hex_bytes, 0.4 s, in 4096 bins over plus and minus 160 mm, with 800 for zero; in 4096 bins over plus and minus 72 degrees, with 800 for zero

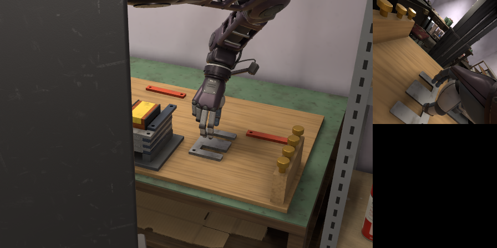R 68 642 1065, -1 100 0, -39 0 -92, 46, tips 12 10 104, 20 69 105, 5 68 105, -8 34 55, -18 33 50. Base. Camera 700, 1 51 86, 100 -1 0

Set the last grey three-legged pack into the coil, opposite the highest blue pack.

80081C8CF80380B7FF6C9800800800800800800800800800800800800800800800800800800
